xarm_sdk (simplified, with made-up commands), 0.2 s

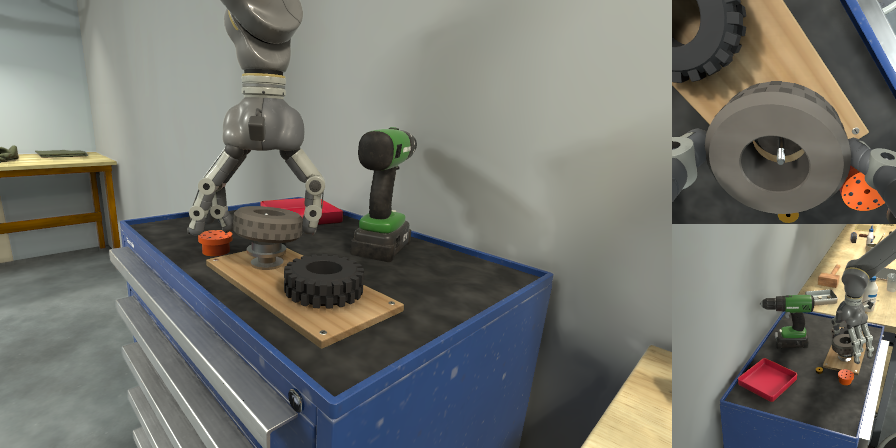R 457 -268 82, 0 1 -100, -1 100 1, 98, tips 0 -67 176, 30 94 176, 0 55 178, -30 95 176. Base. Camera -114 -358 240, 96 -3 -27, -2 -100 4
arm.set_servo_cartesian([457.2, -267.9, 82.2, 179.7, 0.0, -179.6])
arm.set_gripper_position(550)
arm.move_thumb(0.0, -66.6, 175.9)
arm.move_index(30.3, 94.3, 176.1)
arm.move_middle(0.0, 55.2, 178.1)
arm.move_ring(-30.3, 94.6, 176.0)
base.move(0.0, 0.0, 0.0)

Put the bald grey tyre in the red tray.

arm.set_servo_cartesian([457.2, -267.9, 84.0, 179.7, 0.0, -179.6])
arm.set_gripper_position(467)
arm.move_thumb(0.0, -50.2, 176.4)
arm.move_index(30.3, 94.2, 176.2)
arm.move_middle(0.0, 28.1, 175.0)
arm.move_ring(-30.3, 94.4, 176.1)
